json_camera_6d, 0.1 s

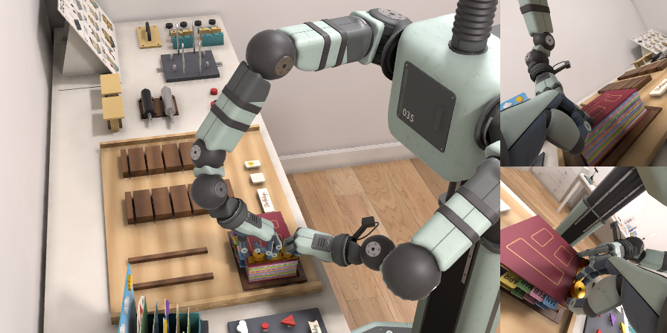R 16 179 1422, -1 80 60, 100 -2 4, 31, tips 12 17 104, 20 61 105, 5 61 106, -8 34 55. L 90 170 1457, -46 32 83, 84 45 30, 0, tips 18 -37 68, 14 -42 105, 5 -36 63, -8 -34 56. Base. Camera 1087, 1 -80 -60
{"right": {"position": [0.016, 0.179, 1.422], "rotation": [-0.042, -0.599, 0.799, 0.999, -0.015, 0.042], "gripper": 0.031, "thumb": [0.012, 0.017, 0.104], "index": [0.020, 0.061, 0.105], "middle": [0.005, 0.061, 0.106], "ring": [-0.008, 0.034, 0.055]}, "left": {"position": [0.090, 0.170, 1.457], "rotation": [0.273, -0.837, 0.474, 0.842, 0.446, 0.303], "gripper": 0.000, "thumb": [0.018, -0.037, 0.068], "index": [0.014, -0.042, 0.105], "middle": [0.005, -0.036, 0.063], "ring": [-0.008, -0.034, 0.056]}, "base": [0.000, 0.000, 0.000]}

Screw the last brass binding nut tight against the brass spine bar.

{"right": {"position": [0.017, 0.179, 1.422], "rotation": [-0.204, -0.595, 0.778, 0.979, -0.114, 0.170], "gripper": 0.031, "thumb": [0.012, 0.017, 0.104], "index": [0.020, 0.061, 0.105], "middle": [0.005, 0.060, 0.106], "ring": [-0.008, 0.034, 0.055]}, "left": {"position": [0.090, 0.171, 1.457], "rotation": [0.273, -0.837, 0.474, 0.843, 0.446, 0.302], "gripper": 0.000, "thumb": [0.019, -0.037, 0.068], "index": [0.013, -0.045, 0.105], "middle": [0.005, -0.036, 0.063], "ring": [-0.008, -0.034, 0.056]}, "base": [0.000, 0.000, 0.000]}
